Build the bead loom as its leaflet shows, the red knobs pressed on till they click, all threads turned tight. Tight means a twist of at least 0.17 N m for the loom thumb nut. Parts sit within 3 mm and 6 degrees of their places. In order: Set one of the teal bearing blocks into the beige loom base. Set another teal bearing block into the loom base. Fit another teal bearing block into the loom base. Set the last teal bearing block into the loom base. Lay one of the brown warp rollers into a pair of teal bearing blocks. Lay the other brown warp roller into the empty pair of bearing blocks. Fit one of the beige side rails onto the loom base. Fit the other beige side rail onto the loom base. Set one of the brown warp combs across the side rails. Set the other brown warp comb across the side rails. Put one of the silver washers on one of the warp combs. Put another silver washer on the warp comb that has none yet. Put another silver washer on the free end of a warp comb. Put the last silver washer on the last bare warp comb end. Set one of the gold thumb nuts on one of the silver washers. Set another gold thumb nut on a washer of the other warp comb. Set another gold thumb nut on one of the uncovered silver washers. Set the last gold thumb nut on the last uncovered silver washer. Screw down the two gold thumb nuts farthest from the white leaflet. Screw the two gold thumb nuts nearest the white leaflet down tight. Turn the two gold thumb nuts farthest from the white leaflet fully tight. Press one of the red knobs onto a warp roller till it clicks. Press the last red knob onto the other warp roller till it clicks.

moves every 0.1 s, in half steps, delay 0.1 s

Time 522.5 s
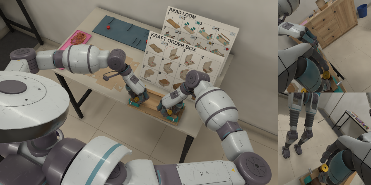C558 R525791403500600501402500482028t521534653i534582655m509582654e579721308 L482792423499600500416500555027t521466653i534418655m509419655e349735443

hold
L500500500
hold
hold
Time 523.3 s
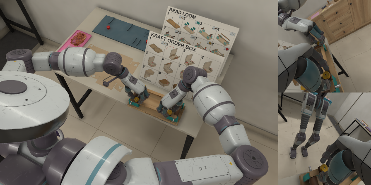C558 R525791403500600500407500464024t521536654i534580655m509581654e579721312 L481792423500600500406500534024t521465653i534421655m509420655e345735442

Rt500501500i500495500m500495500 Lt500499499i499503499m500501499
Ri500499500m500495500 Lt501490498i499506498m499504498
Rt501510498i499496499m499498499 Lt502481494i498510496m499507496
Rt502520494i498492497m499494497 Lt503477492i498513495m499509496
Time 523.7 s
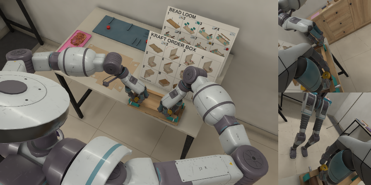C558 R525791403500600500407500464018t521538654i534576655m509576655e579721312 L482792423500600500406500534018t521462653i534424655m509425654e345735442

Rt502520493
R500500500500508500500t502520493i499491497m500493497 L501500497500510500500t502481494i498513496m500504499
R500500500502520499500t502522492i498489496m500491496 L499498494500520500500t503478493i497514496m500505499
R500500500502528499500t502525491i498488495m499490495 L499498494500526500500
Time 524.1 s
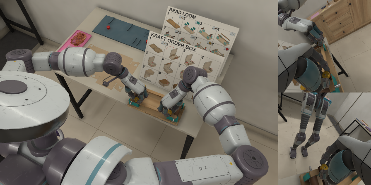C558 R525791403500600500406500466015t522541653i534576655m509576654e579721312 L481792423500600500407500536013t521460652i534424655m508429652e345735442

R500500500500528500500t503525491i498487496m499489495 L499500494500528500500i497515495
R500500500500528500500 L500500496501530502500t503476492i498517494m500504498
R500498500500528500500 L499500498499530503500
R500498500500528500500 L499500498498530501500
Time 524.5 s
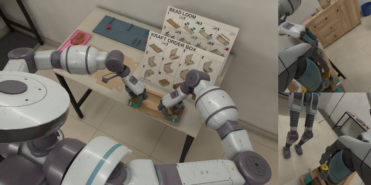C558 R526791403500600500401500485014t519542653i535575654m508576654e580721306 L481792422500600500415500553012t521459652i534423655m508431652e348734443

R499500498500528500500t507522492i497490496m500490495 L499500498500528500500
R499498498502524499500t508525491i497488495m500489495 L499500498500522500500
R499498498503516501500 L499498498501516502500
R500498500501510502500e503490489 L500498500501512502500t501478492
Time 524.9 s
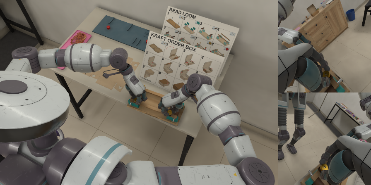C558 R526791403501600500400501503013t518542652i535575654m509576653e581720301 L481792423500600500427500568011t522459652i535423655m508431652e352734444

R500498500500510500500 L499500498500510500500
R500498500500510500500 L500500500500510500500t501479493m500502499
R500500500500510500500t510524492i496487496 L499500498500510500500
R500498500500510500500 L502498499500510500500
